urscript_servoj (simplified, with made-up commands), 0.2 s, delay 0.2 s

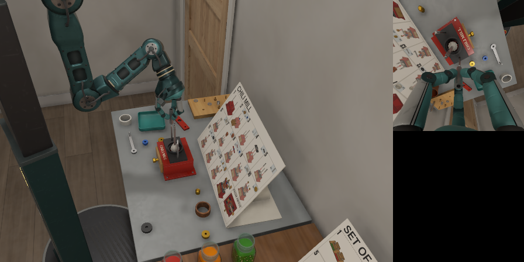R joints 14 -5 130 -38 -102 -131, 327 -136 196, 1 -3 -100, -18 98 -3, 8, tips 0 -11 152, 11 6 152, -11 6 152. Torso joints 829. Base. Camera -202 -985 1025, 45 59 -67, 81 -58 3
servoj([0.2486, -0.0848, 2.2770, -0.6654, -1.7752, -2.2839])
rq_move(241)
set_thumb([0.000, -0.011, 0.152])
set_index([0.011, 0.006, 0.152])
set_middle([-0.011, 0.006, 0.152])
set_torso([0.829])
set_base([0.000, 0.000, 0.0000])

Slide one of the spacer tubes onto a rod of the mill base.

servoj([0.2484, -0.1041, 2.2418, -0.6592, -1.7321, -2.2498])
rq_move(255)
set_thumb([0.000, -0.002, 0.147])
set_index([-0.002, 0.000, 0.144])
set_middle([0.002, -0.003, 0.143])
set_base([0.000, 0.000, 0.0002])
